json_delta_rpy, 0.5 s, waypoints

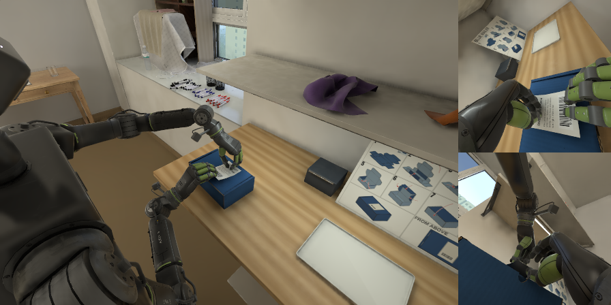R 459 55 980, 95 -18 -25, 24 -3 97, 19, tips 15 27 124, 21 61 125, 4 61 125, -13 61 121, -28 63 109. L 549 44 961, 1 -1 -100, -42 91 -1, 4, tips 15 -37 124, 21 -56 125, 4 -56 125, -13 -57 122, -28 -59 109. Base. Camera 102 -405 1518, 55 56 -61, 72 -70 1

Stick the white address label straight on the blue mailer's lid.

{"right": {"position": {"x": -51.3, "y": 12.0, "z": -29.8}, "rotation": {"roll": 1.7, "pitch": 12.1, "yaw": 7.8}, "grip": 0.15, "thumb": {"thumb_x": 0.0, "thumb_y": 5.1, "thumb_z": 0.0}, "index": {"index_x": 0.0, "index_y": 0.3, "index_z": 0.0}, "middle": {"middle_x": 0.0, "middle_y": -0.2, "middle_z": 0.3}, "ring": {"ring_x": -0.3, "ring_y": 0.2, "ring_z": 0.0}, "little": {"little_x": 0.0, "little_y": 0.2, "little_z": 0.0}}, "left": {"position": {"x": -0.6, "y": 1.5, "z": -5.5}, "rotation": {"roll": 0.2, "pitch": 0.3, "yaw": 0.0}, "grip": 0.00, "thumb": {"thumb_x": 0.0, "thumb_y": -5.8, "thumb_z": -1.9}, "index": {"index_x": 0.0, "index_y": 3.4, "index_z": -1.0}, "middle": {"middle_x": 0.0, "middle_y": 0.9, "middle_z": 0.1}, "little": {"little_x": 0.5, "little_y": -0.3, "little_z": -0.3}}, "base": {"forward": 0.0, "left": 0.1, "turn_left": 0.0}}
